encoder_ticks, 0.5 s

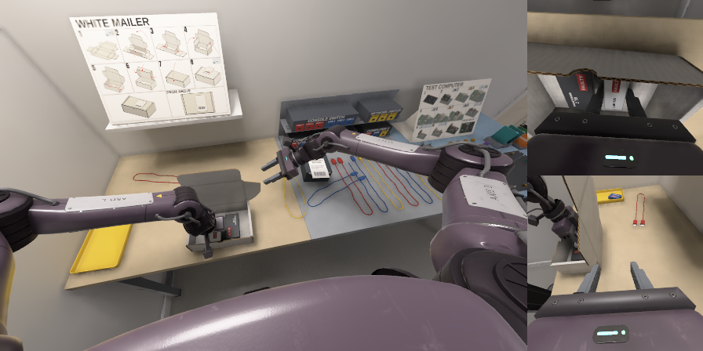R joints 71 54 -90 86 -38 34 44, 541 -120 154, 7 82 -57, 100 -9 0, 55. L joints 80 33 -117 107 -54 -32 -26, 427 109 21, 27 -2 -96, 8 100 0, 39. Torso joints 833. Base. Camera 130 -18 687, 60 -14 -79, -22 -98 0
2854,2662,1020,3028,1618,2432,2546,55,2963,2424,718,3270,1432,1687,1756,39,833,0,0,2048

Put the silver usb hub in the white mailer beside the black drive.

2854,2661,1020,3028,1618,2432,2545,55,2963,2423,719,3270,1432,1688,1757,54,833,0,0,2048
